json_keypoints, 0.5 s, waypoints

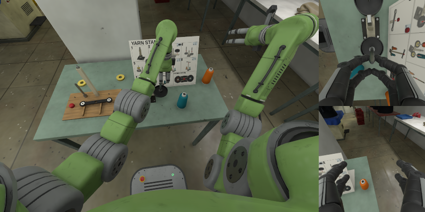R 622 -472 348, 83 -17 -53, -21 -98 -1, 116, tips 18 -66 147, 18 66 147, -18 66 146, -18 -66 147. L 582 -95 162, 0 1 -100, 100 -9 0, 7, tips 19 11 146, 18 -12 146, -18 -6 145, -18 6 145. Base. Camera 103 -11 662, 53 -6 -85, -12 -99 0
{"right": {"points": [522.1, -450.7, 411.2, 635.8, -405.0, 348.0, 607.4, -538.0, 347.1], "thumb": [18.4, -66.1, 146.6], "index": [18.4, 65.9, 146.6], "middle": [-18.4, 65.8, 146.3], "ring": [-18.4, -65.9, 146.8]}, "left": {"points": [582.2, -95.7, 282.1, 595.5, -96.1, 162.0, 568.7, -93.6, 162.1], "thumb": [18.9, 11.4, 146.2], "index": [18.4, -11.6, 146.3], "middle": [-18.4, -5.6, 144.7], "ring": [-18.4, 5.6, 144.7]}, "base": [0.0, 0.0, 0.000]}

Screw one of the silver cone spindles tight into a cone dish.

{"right": {"points": [522.1, -450.4, 411.3, 636.0, -404.6, 348.0, 607.4, -538.1, 347.3], "index": [18.4, 66.1, 146.6], "middle": [-18.4, 65.2, 146.6], "ring": [-18.4, -65.4, 146.6]}, "left": {"points": [566.6, -83.3, 281.7, 569.7, -91.9, 161.6, 563.0, -73.1, 161.8], "thumb": [18.7, 1.0, 141.8], "index": [17.4, 3.7, 139.4], "middle": [-18.4, 6.2, 138.9], "ring": [-18.4, -6.2, 138.9]}, "base": [0.1, 0.1, 0.000]}
